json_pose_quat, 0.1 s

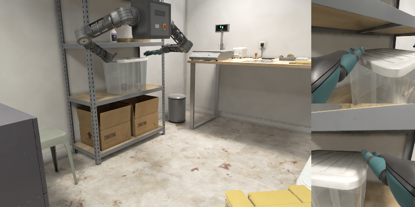R 391 -549 927, 34 56 -76, 94 -17 29, 30, tips 56 104 74, 27 143 97, 5 153 102, -18 145 98. L 462 -88 904, 4 -72 -69, -85 34 -40, 30, tips 56 -104 75, 27 -143 97, 4 -153 101, -18 -141 102. Base. Camera -1101 1616 1101, 53 -81 -24, -84 -55 -2
{"right": {"position": [0.391, -0.549, 0.927], "rotation": [0.096, -0.687, -0.637, -0.334], "gripper": 0.030, "thumb": [0.056, 0.104, 0.074], "index": [0.027, 0.143, 0.097], "middle": [0.005, 0.153, 0.102], "ring": [-0.018, 0.145, 0.098]}, "left": {"position": [0.462, -0.088, 0.904], "rotation": [0.174, 0.453, -0.801, 0.351], "gripper": 0.030, "thumb": [0.056, -0.104, 0.075], "index": [0.027, -0.143, 0.097], "middle": [0.004, -0.153, 0.101], "ring": [-0.018, -0.141, 0.102]}, "base": [0.000, 0.000, 0.000]}

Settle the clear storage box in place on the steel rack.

{"right": {"position": [0.409, -0.548, 0.914], "rotation": [0.135, -0.692, -0.616, -0.352], "gripper": 0.029, "index": [0.027, 0.144, 0.097], "middle": [0.004, 0.154, 0.102]}, "left": {"position": [0.471, -0.096, 0.895], "rotation": [0.209, 0.488, -0.764, 0.366], "gripper": 0.029, "index": [0.027, -0.143, 0.096], "middle": [0.003, -0.154, 0.101], "ring": [-0.018, -0.144, 0.098]}}
